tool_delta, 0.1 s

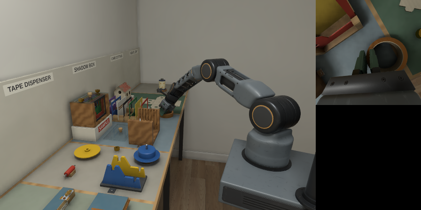R 24 478 1236, -45 84 29, 55 1 83, 11. Base. Camera 1361, 0 33 94, 100 0 0

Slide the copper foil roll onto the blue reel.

R501493492501500498489 B500500500
